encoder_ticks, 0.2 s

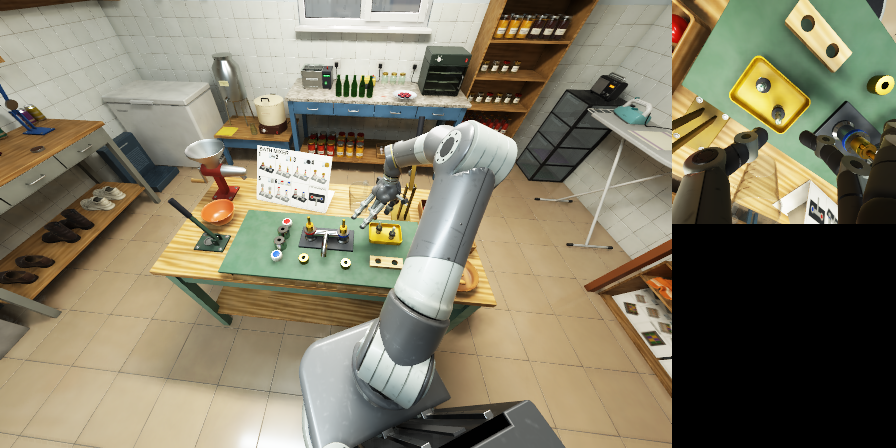R joints 50 43 30 90 -39 64 -133, 587 -276 191, -1 6 -100, -21 98 6, 42, tips 0 -34 176, 30 125 157, 0 31 178, -30 124 157. Torso joints 850. Base. Head -19 49. Camera 13 130 897, 62 -21 -75, -33 -94 0
2613,2542,2387,3073,1605,2776,534,42,0,-34,176,30,125,157,0,31,178,-30,124,157,850,0,0,2048,1831,2606

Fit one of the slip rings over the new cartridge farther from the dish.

2614,2564,2381,3073,1592,2754,518,42,0,-34,176,30,125,157,0,31,178,-30,124,158,850,0,0,2048,1832,2606
